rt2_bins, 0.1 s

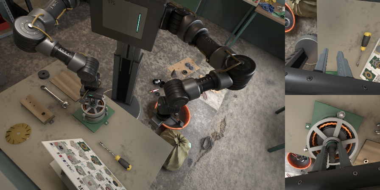R 421 -43 140, 1 0 -100, 18 -98 0, 25. L 480 320 232, 0 -1 -100, 88 -48 1, 22. Base. Camera 858 215 973, -58 -1 -81, -27 95 18

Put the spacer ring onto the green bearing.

0 128 128 127 128 128 128 254 128 128 128 128 128 128 204 128 128 128
